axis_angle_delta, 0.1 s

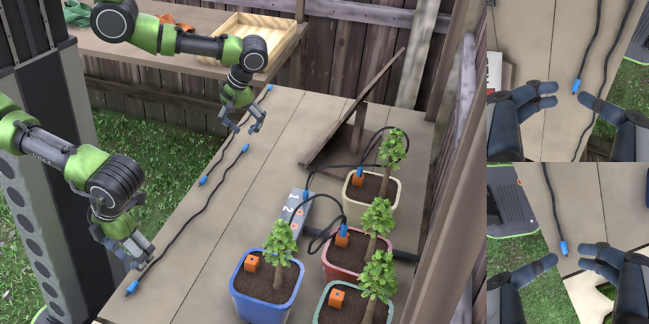R 323 -176 72, 20 8 -98, 98 -4 20, 26, tips 0 -22 130, 12 21 131, -12 21 131. L 280 346 75, 24 1 -97, -94 -25 -23, 25, tips 0 22 130, 12 -21 131, -12 -21 131. Base. Camera 857 -637 831, -41 69 -60, 86 51 0

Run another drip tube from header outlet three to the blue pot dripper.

right position: -0.4 -1.4 -2.5; rotation: -0.78 0.48 0.39 12.9; gripper: 2.6; thumb: 0.0 0.1 0.0; index: 0.0 0.0 0.0; middle: 0.0 0.0 0.0
left position: -1.2 0.5 -2.7; rotation: 0.50 0.69 -0.52 13.4; gripper: 2.6; thumb: 0.0 0.0 0.0; index: 0.0 0.0 0.0; middle: 0.0 0.0 0.0
base: 0.0 0.0 0.0
